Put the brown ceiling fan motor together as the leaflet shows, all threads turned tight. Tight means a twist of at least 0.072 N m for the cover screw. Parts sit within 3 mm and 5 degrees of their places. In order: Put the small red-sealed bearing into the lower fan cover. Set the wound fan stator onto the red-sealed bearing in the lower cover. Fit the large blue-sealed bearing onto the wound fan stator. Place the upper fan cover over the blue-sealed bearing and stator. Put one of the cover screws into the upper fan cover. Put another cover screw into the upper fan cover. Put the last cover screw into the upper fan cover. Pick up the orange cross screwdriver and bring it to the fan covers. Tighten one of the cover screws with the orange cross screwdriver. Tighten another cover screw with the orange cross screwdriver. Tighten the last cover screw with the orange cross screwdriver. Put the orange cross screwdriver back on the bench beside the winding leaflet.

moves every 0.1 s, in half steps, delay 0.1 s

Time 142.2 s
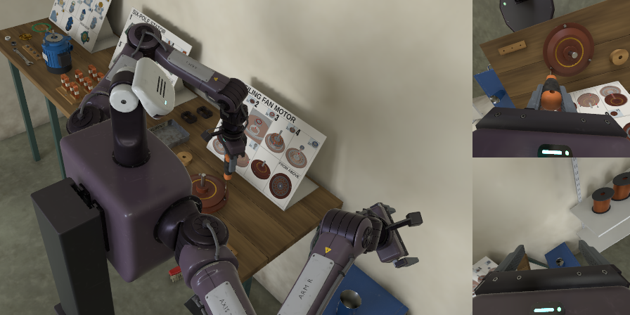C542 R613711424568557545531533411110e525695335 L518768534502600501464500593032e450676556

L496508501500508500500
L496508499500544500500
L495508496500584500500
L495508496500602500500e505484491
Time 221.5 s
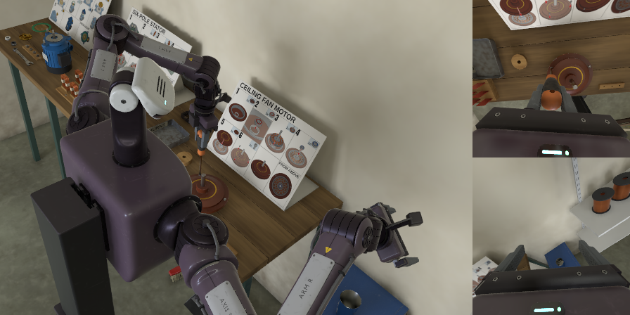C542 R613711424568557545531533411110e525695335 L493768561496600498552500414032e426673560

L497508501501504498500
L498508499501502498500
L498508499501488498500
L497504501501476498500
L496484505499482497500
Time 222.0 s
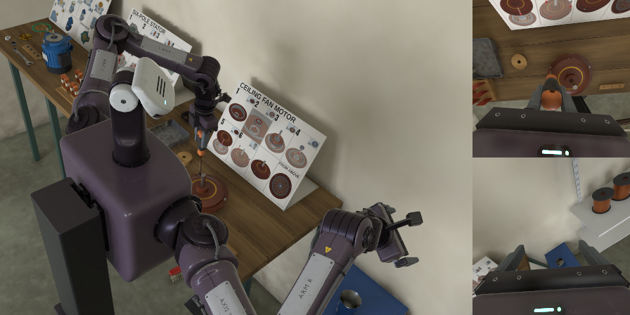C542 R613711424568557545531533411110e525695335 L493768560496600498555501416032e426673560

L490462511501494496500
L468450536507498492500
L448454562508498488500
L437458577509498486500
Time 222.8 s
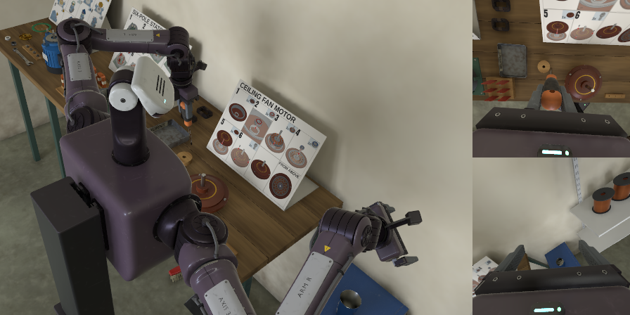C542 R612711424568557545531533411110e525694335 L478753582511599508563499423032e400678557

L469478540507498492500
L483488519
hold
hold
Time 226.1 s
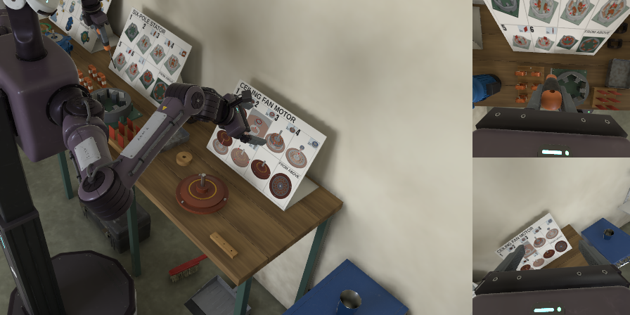C542 R531711520568557545531533411110e443694430 L389748688516598513564499423032e310683651

B500552501
B500549500
B500545499
B500540500
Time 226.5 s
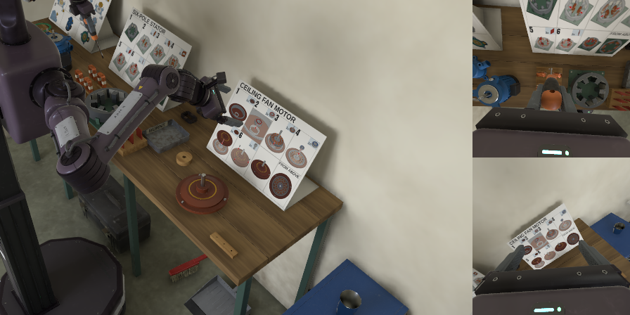C542 R515711539568557545531533411110e428694448 L373748706516598513564499423032e295683669

B500536500
B500531500
B499526500
B499520500
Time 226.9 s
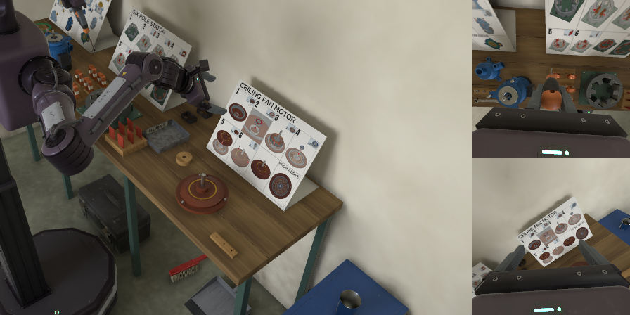C542 R504711551568557545531533411110e417694461 L362748718516598513564499423032e284683681

B500515500
B500510500
hold
hold
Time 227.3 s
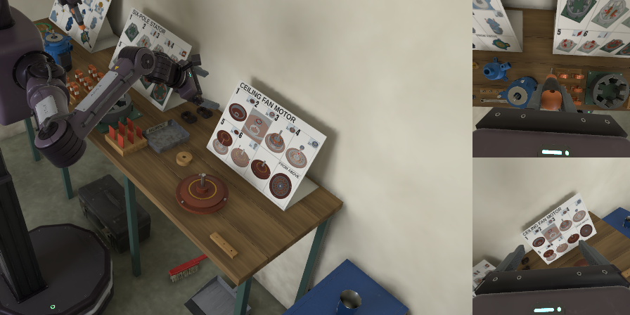C542 R500711556568557545531533411110e413694466 L358748723516598513564499423032e279683686

hold
hold
hold
hold
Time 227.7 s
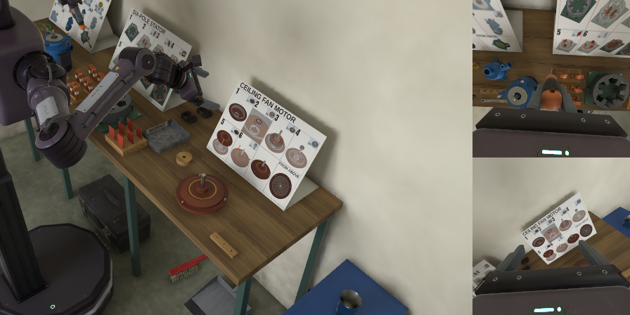C542 R500711556568557545531533411110e413694466 L358748723516598513564500423032e279683686

L495514509495500507500
L494532517489500513500
L494548523483500519500
L491558531479500524500
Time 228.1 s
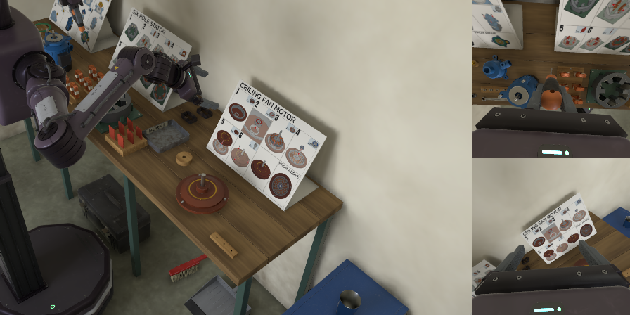C542 R500711556568557545531533411110e413694466 L357752725511599509564500423032e284681688

L488562534478498526500
L488562534480498527500
L489556530481500525500
L491548526484500522500
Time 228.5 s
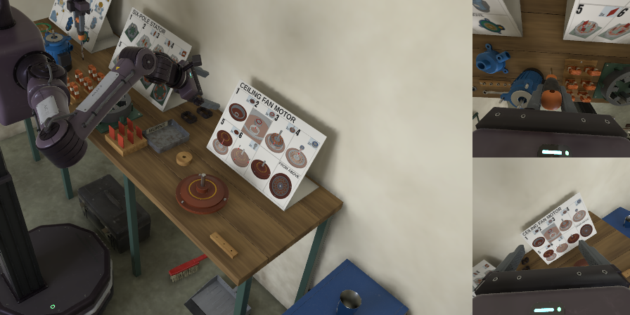C542 R500711556568557545531533411110e413694466 L355766733491599491565499424032e306678693

L494538517489500513500
L495532507495500507500
L493528502
L494524500500500500500
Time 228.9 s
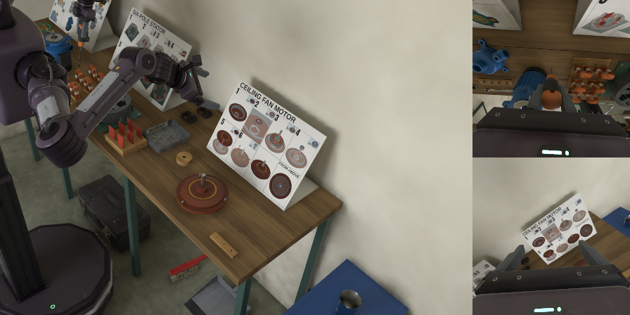C542 R500711556568557545531533411110e412694466 L355775737479596482565500424032e325685693

L496514499
hold
hold
hold
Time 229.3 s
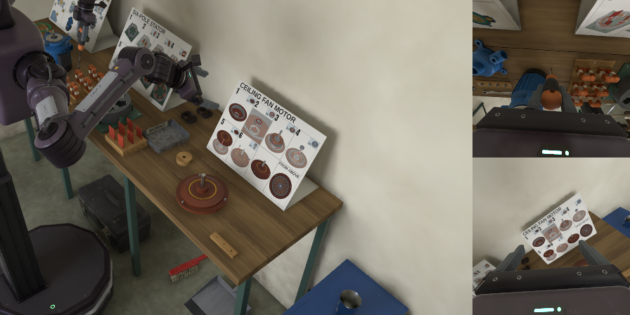C542 R500711556568557545531533411110e412694466 L354779737479596482565500424032e326687694

L511504510505500493507
L526512522511500487500
L541524535517500481500
L550536545522500474500
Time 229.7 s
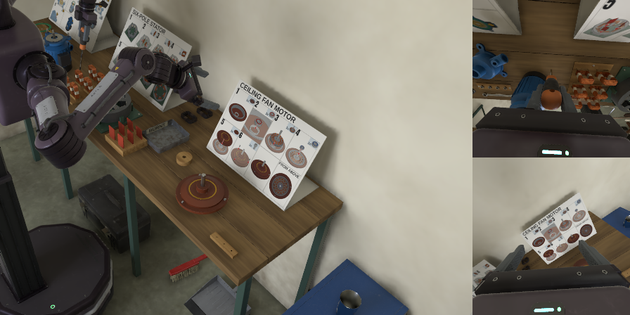C542 R500711556568557546531533411110e412694466 L357779739482597485565500424031e326687694

L551544548523500472500
L548548544523500472500e464542511
L543550540523500470500e463554508
L537552539523500470500e459550507
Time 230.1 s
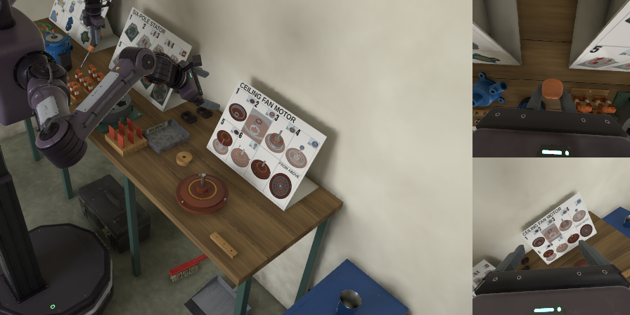C542 R500711556568557545531533411110e412694466 L369788749500600501565500424032e321693695

L536558536525500471500
L534562531524500473500
L527560524522500474500
L519556517521500476500
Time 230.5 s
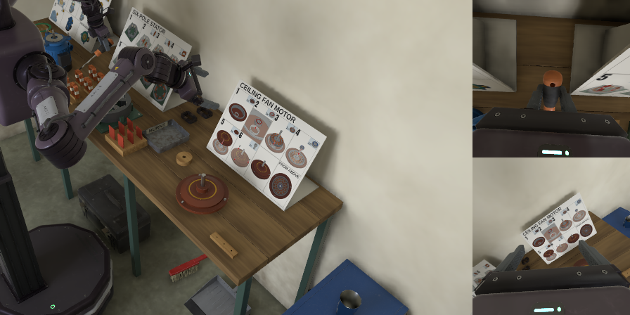C542 R500711556568557545531533411110e412695466 L377801757520596517564500424032e314703696

L513544511515498482500
L508534507510500489500
L505526504506500494500
L502520501
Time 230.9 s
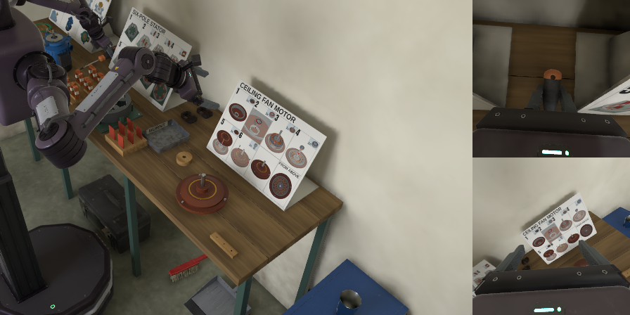C542 R500711556568557545531533411110e412695466 L381812760532591527565500424032e311710696

L500512500
L500504500501500498500
hold
hold
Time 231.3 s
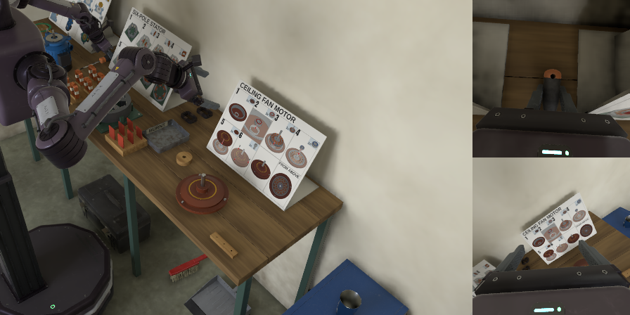C542 R500711556568557545531533411110e413695466 L381815760533590528565500424032e312712696

L498498499501500498511
hold
hold
hold
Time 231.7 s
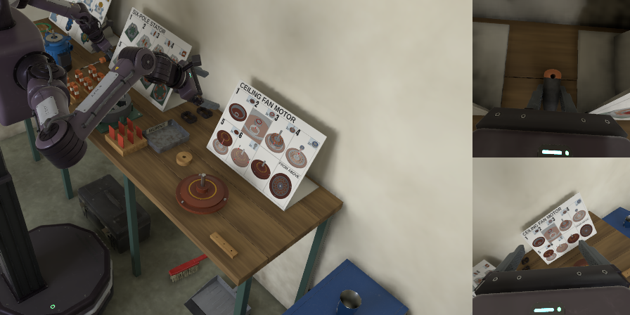C542 R500711556568557545531533411110e413695466 L381815760534590528565499424032e312712696

hold
hold
L497494497
L495474496
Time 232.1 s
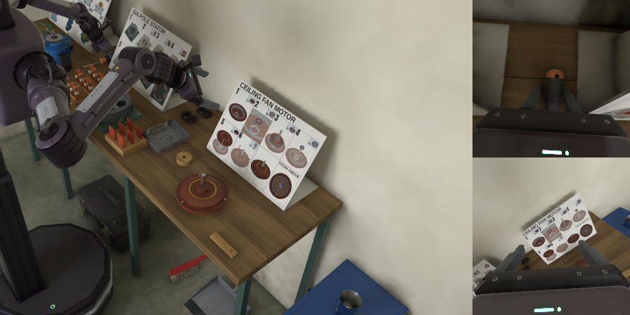C542 R500711556568557545531533411110e413695466 L381815760534590528565499424043e311712696

L492450493
L488428485
L489414477
L489406464
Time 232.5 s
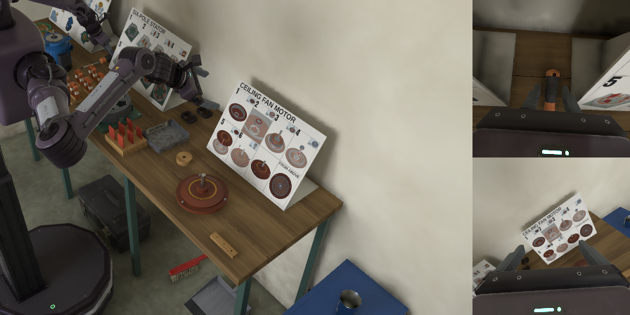C542 R500711556568557545531533411110e412695466 L380803758534590529565500424043e305706696

L491406454e455460490
L492408451499500502500
L493414453
L494432464
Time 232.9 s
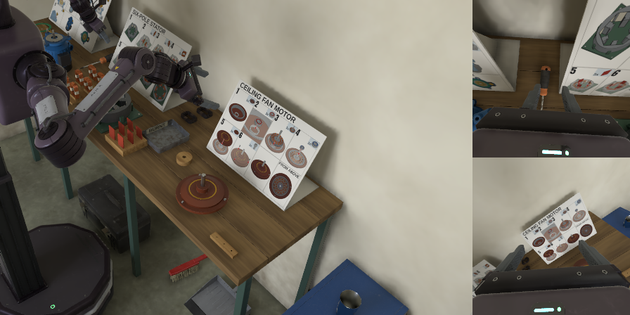C542 R500711556568557545531533411110e412694466 L378782748534590529565500424043e293698694

L494452475
L496474486
hold
hold
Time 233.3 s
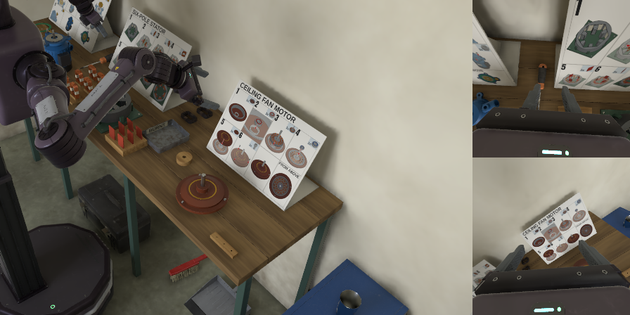C542 R500711556568557545531533411110e412694466 L377774744533590528565500424043e288696692

hold
hold
hold
hold
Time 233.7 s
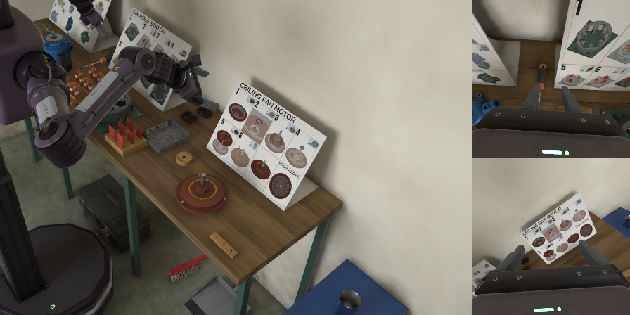C542 R500711556568557545531533411110e412694466 L377774744533590528565500424043e288696692

hold
hold
hold
hold
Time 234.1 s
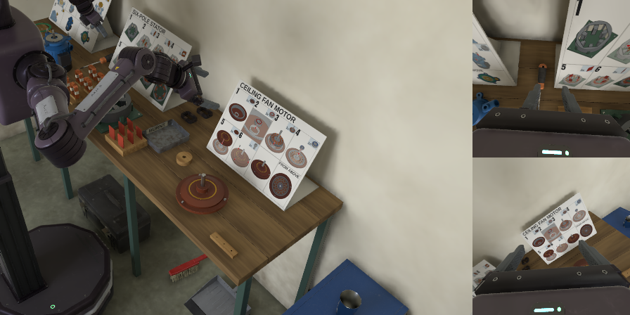C542 R500711556568557545531533411110e412694466 L377774744533590528565500424043e288696692

done
